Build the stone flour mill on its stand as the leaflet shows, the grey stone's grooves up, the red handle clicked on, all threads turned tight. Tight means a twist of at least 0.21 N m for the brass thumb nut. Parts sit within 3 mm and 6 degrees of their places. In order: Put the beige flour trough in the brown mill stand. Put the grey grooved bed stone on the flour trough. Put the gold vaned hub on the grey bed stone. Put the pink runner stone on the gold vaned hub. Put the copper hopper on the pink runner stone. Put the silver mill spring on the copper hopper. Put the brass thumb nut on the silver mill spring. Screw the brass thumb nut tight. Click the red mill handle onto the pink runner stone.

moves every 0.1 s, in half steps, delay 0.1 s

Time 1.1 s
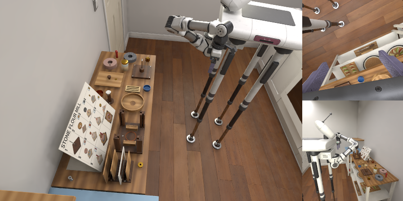C551 R598683464501600499473500404110e544658529

hold
R500496500
R500482500e500482500
R500466500e500464500
R502452499e500452500
R500444500e502450499
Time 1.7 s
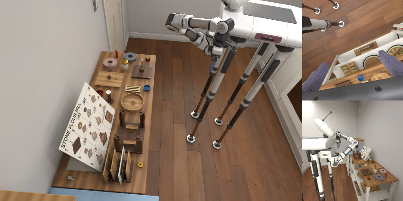C551 R598676464500600499473499404110e544652529

R500444500e503450500
R500452500e500454500
R500458500e500456500
R500460500e500458500
R500466500e498462501
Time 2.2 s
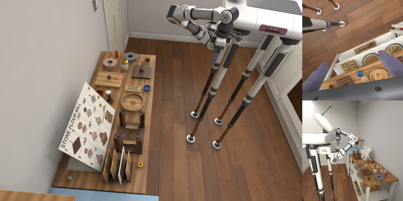C551 R598664464500600499473500404110e544640529

R500480500e496472501
hold
hold
hold
hold
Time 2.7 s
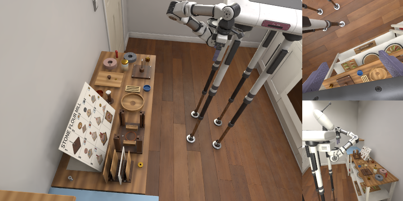C551 R598661464501600499473500404110e544636529

hold
B500501500
B502504501
R500500500 B503508502
B505512503
B506516504
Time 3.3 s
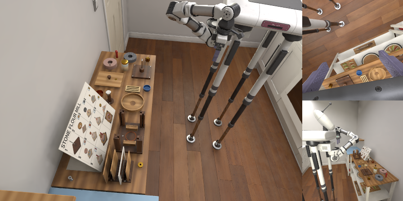C551 R597661462500600499474499404110e543636527

B508520505
B509524506
B511527507
B512530508
B513533509
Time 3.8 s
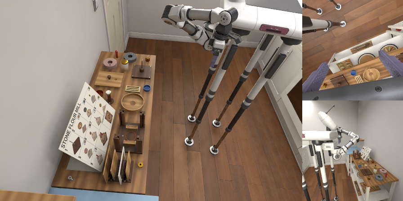C551 R590661449500600499476499403110e534636512

B513536510
B515539510
B516541510
B517543511
B517544512
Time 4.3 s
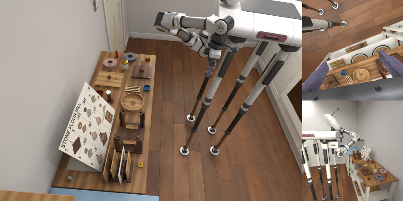C551 R580661428501600499480499402110e522636490

B517545512
B517546512
B518547512
B518548512
B518548512
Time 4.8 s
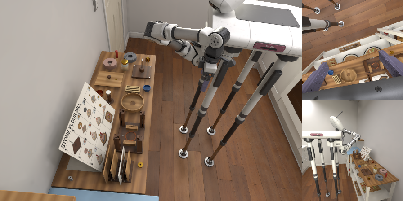C551 R571661406501600499483499401110e512636468

B518547512
B518546512
B517545512
B517543511
B516541511
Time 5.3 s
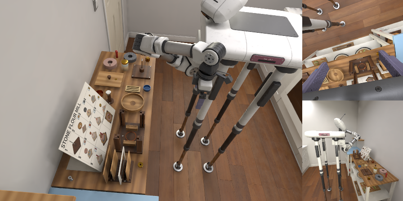C551 R562661381501600499488500401110e499636440

B515540510
B514538510
B513535509
B512531508
B511528507
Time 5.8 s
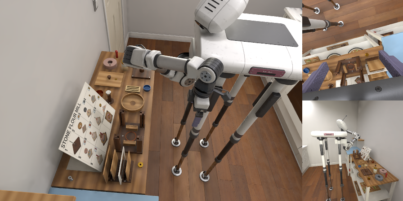C551 R554661358501600500491500400110e489636412

B510525507
B509522506
B507518505
B506514503
B504510502
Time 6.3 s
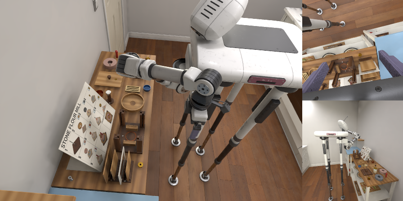C551 R551661347501600500493500400110e485636401

B502506501
hold
hold
hold
hold
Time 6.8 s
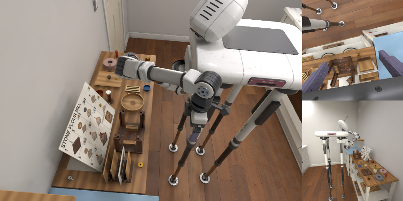C551 R551661345501600499494499400110e484636398

hold
hold
R497502503500502500460
R486508512500506500460
R468518524500514500460
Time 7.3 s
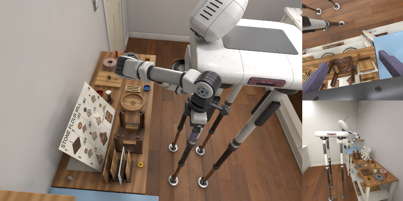C551 R549662346501600499492500400103e483637399

R445530544500524500460
R426540557500532500460
R413548568500538500460
R407550573500540500460
R406552574500542500500
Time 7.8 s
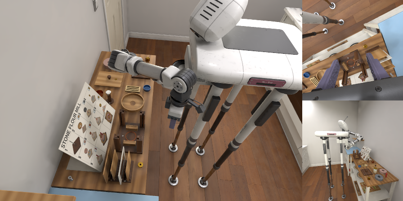C551 R530672360501600499464499407044e471646423

R407554576501542502500e484542639
R410556579503544500500e504530651
R414556581503544500500e525520660
R418558582500544500500e541522654
R420562585500544500500e557520651
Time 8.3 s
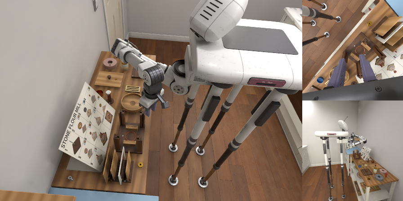C551 R509685378500600499434500425030e471653453

R424564587500546500500e568520639
R430564591501546502500e569532625
R437566593501546502500e583522614
R440568593501546502500e590520607
R445570596501548502500e589530593
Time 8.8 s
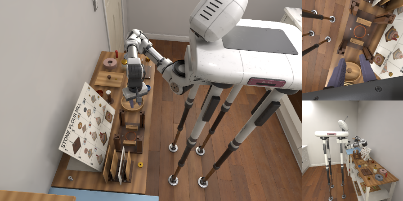C551 R490702401500600499410500457030e488660488

R449570598500546500500e585548583
R455572598500546500500
R460574599500546500500
R467574601501548502500
R471576603501548502500
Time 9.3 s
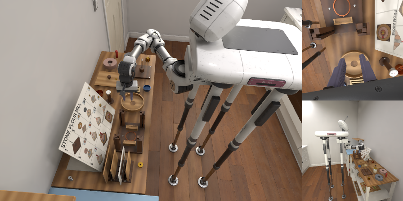C551 R477723429500600499400500502030e515674511

R475576604501546502500
R478578605501546502500
R483578604503546500500
R487578602502544499500
R489572596500542500500
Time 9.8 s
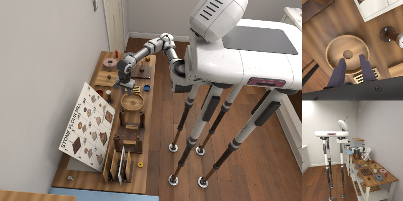C551 R472743456500600500409501542030e537684519

R490564587501538502500
R491550567501530502500
R495534546501520502500e527524501
R498516523
hold
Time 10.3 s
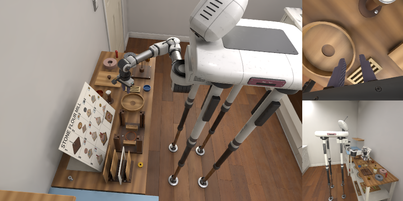C551 R470755471500600500421500561030e546690520

R500500500500500500500
hold
R500500500500502500500
R503500503500508500500
R505500506500514500500
R506500508500518500500
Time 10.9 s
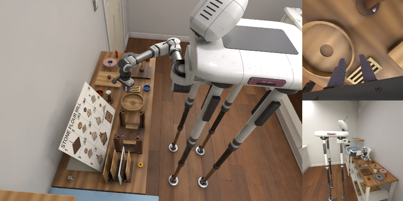C551 R470755472500600500423500564030e548691520

R506500508500516500500
R505500506500510500500
hold
hold
hold
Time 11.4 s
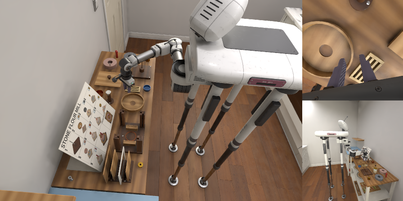C551 R471755473500600500430500571030e550691520

hold
hold
hold
R500500500502500499500
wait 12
R491510492
R481524484
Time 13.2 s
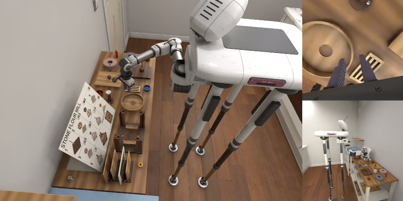C551 R471755473500600500430500571030e549691520

R481542484
R488552492
R495552497
R499542498
R502524499
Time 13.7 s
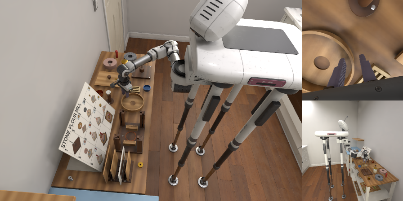C551 R468766470500600500430500571030e544696519

R500508500
hold
hold
R500500500498500501470
hold
hold
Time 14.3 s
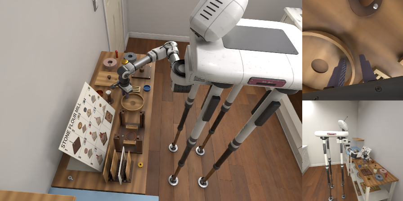C551 R468768470500600500430500571030e544697519

hold
hold
hold
R500490500
R501472502
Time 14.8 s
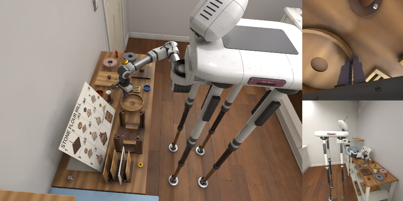C551 R468768470500600500430500571005e545697519

R501446510
R505422525e518466503
R509414548500502497500
R513418575499506498500
R515424595500508500500
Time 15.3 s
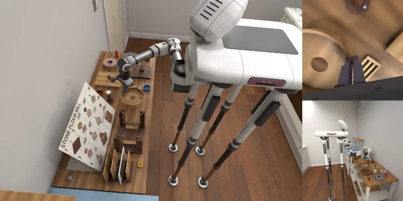C551 R469752477500600500430500572005e551688520

R517428604500508500500
R517432604500506500500
R516438606500506500500
R517444611502506499500e535478494
R519452615502506499500e527486495
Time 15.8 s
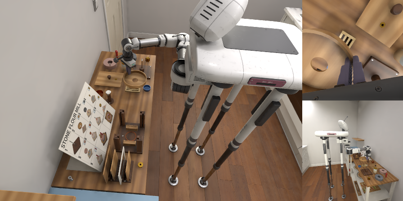C551 R473734504500600500435500576005e564679519

R519462615500508500500
R520470619500508500500
R519480622500508500500
R519486622502506499500
R518492618502506499500
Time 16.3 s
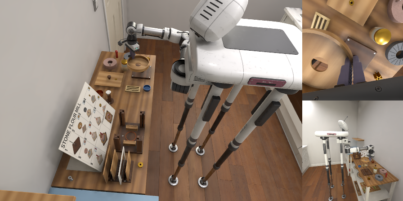C551 R478726535500600499440500580005e567677519

R518498608502506499500
R513510583500506500500
R506526547
R501528517
R500516503
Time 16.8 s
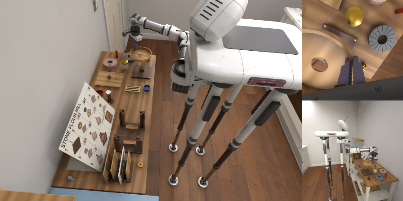C551 R481728556500600499443500582005e564679519

hold
hold
R509510498
R517524496
R515546496
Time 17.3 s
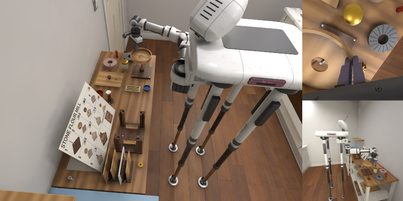C551 R483731555500600500443500582005e566680519

R506564498
R500582500
R500588500
R502574499
R502556499
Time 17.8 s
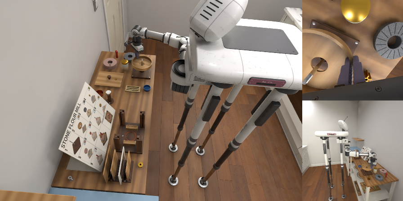C551 R484751555500600500443500582005e567689519

R499538498
R500532500
R500532500
R500538500
R499534498
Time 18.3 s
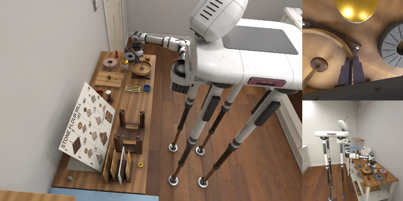C551 R484761555500600500443500582005e567694519

R500524500e500522497
R500512500e503512497
Re502506499
hold
hold
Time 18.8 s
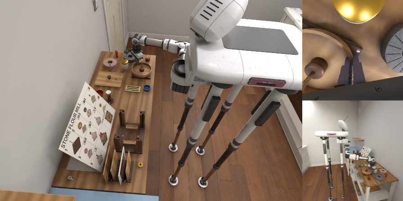C551 R483764555500600500443500582005e567697518

R500500500
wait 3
R500500500500500500540
R500500500500500500540
R500500500500500500540
R500500500500500500540
R500500500500500500540
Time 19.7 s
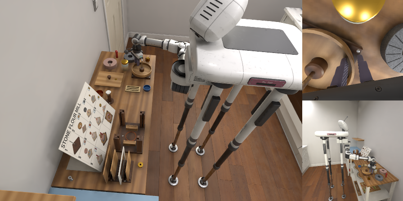C551 R483764555500600500443500582036e567697518

R500500500500500500533
hold
hold
hold
hold
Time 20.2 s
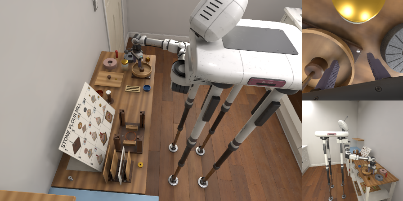C551 R483764555500600500443500582069e567697518

R500494500
R500478500
R500460503500502500500
R496442508500510503500
R493446516500524506500
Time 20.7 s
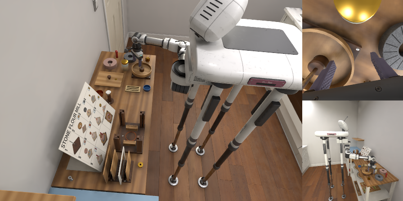C551 R483759555500600500443500582076e567695519

R486470530500546513500
R479498541500564518500
R477512548500572521500
R477512548498572520500
R477512548500572518500
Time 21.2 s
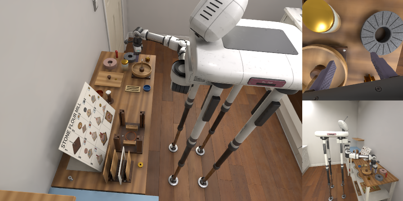C551 R480753563488599502483496598076e567694519

R477512548501570520500
R482510547501564517500
R485508538500554516500
R489506527502540512500
R493504516501526507500
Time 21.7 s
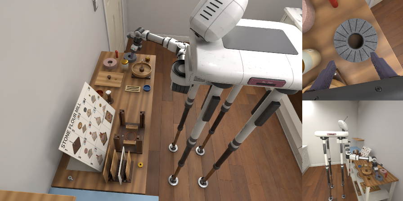C551 R474756575476597512540499592076e565698519

R496500508
hold
hold
R500500500500500500534
hold
hold
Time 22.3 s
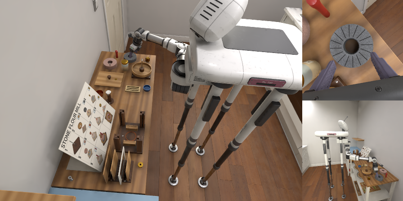C551 R473756577475596515551500586076e564699518

hold
hold
hold
hold
R500512500
R500526500
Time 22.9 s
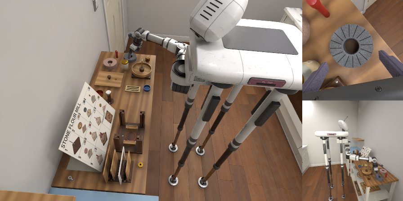C551 R473757577475596515551500586110e564699518

R497538503
R492542506
R486536509
R482526510
R482518510
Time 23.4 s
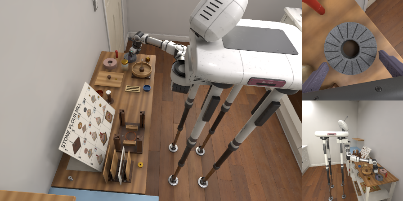C551 R472765578475596514551500586110e561703518

R482516510
R488510507
hold
hold
hold
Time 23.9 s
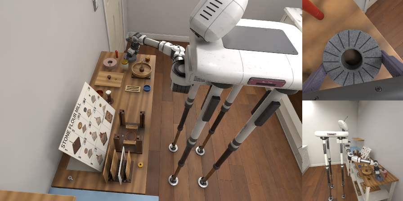C551 R468768580475596514551500586110e557704518

R501500502500500500460
R500500500500500500460
R500500500500500500460
hold
R500500500500500500490
R500500500500500500490
R500500500500500500490e500512497
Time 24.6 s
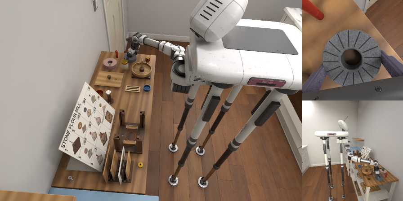C551 R468768580475596514551500586108e557704518

Re499530493
R498498501e495542488
Re491546486
Re493542488
R500482500e500512494
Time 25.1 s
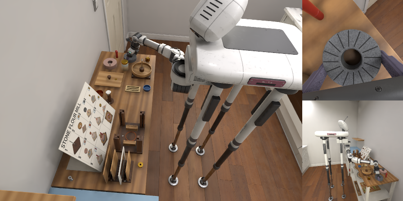C551 R468768580475596514551500586108e556712516

R502460499
R507424489
R516394476501502502500
R528384456
R539388438
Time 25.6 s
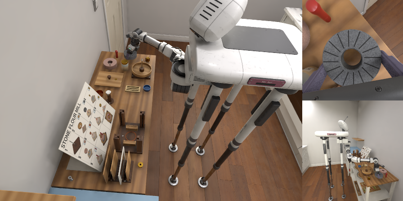C551 R471753577475596515551500586108e562707517

R547396426500502500500
R552400419
R557418410500502500500
R563438397500502500500
R564462396500504500500
